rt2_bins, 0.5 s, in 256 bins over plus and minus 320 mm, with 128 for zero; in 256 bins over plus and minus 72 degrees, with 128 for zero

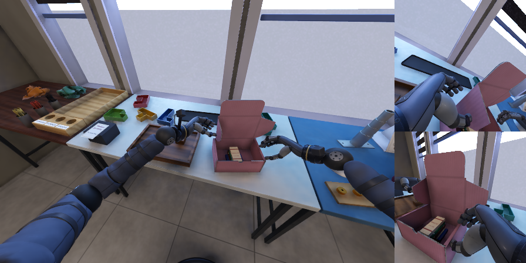R 555 -267 95, 10 68 -73, 94 19 30, 43, tips 16 17 124, 19 74 125, 4 76 126, -13 77 122, -27 79 109. L 621 -35 159, 8 -93 -35, -100 -8 -1, 56, tips 15 -6 123, 21 -77 125, 4 -78 125, -13 -77 121, -27 -79 109. Base. Head 4 41. Camera 136 4 557, 75 5 -65, 6 -100 0

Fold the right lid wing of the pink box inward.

0 134 101 142 131 130 126 138 127 128 128 128 129 128 128 128 128 128 128 128 128 128 128 99 134 115 173 105 119 138 128 125 128 128 128 128 128 128 128 128 128 128 128 128 128 128 128 128 128 128
